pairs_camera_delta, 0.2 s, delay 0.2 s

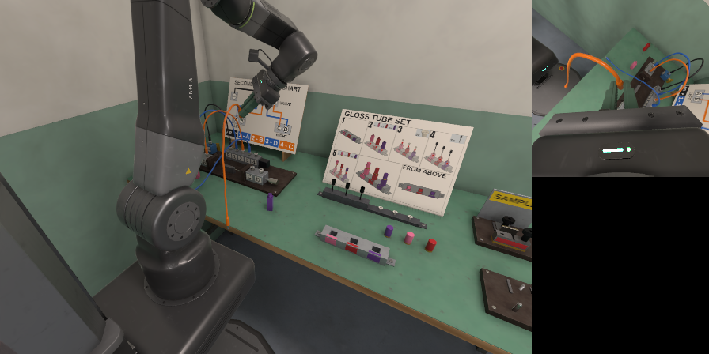R -69 -201 731, -69 51 51, -14 -79 60, 10. Base. Camera 562, -2 -84 -54

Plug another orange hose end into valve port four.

position x=+21 y=+4 z=+108 rotation rx=-4.7 ry=+3.3 rz=+4.8 grip=-10 | base forward=+0 left=+0 turn_left=+0.0
